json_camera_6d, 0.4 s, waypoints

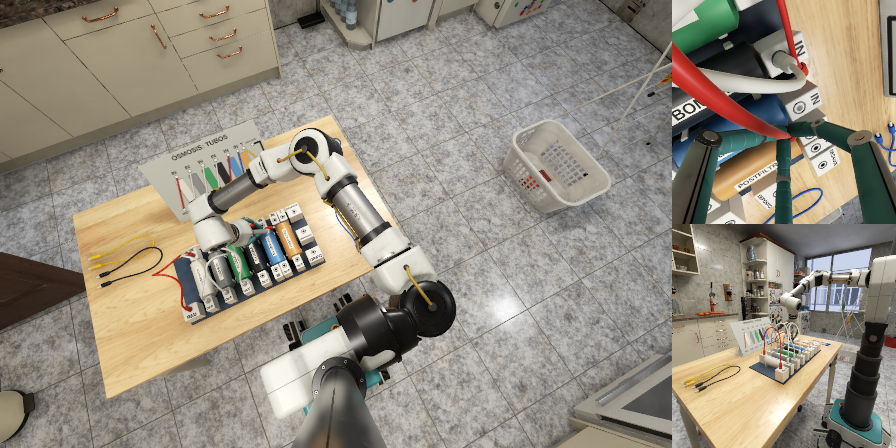R -266 25 1085, 20 -2 98, 44 -89 -10, 1, tips 0 -3 200, 7 6 200, -7 4 198. Base. Camera 1123, 0 -36 -93
{"arm": {"position": [-0.266, 0.025, 1.085], "rotation": [-0.875, -0.454, 0.170, 0.442, -0.891, -0.104], "gripper": 0.001, "thumb": [0.000, -0.003, 0.200], "index": [0.007, 0.006, 0.200], "middle": [-0.007, 0.004, 0.198]}, "base": [0.000, 0.000, 0.000]}

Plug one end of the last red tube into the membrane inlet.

{"arm": {"position": [-0.263, -0.012, 1.042], "rotation": [-0.830, -0.526, 0.187, 0.551, -0.825, 0.125], "gripper": 0.019, "thumb": [0.000, 0.016, 0.192], "index": [-0.016, -0.009, 0.189], "middle": [0.011, -0.007, 0.189]}, "base": [0.000, 0.000, 0.000]}
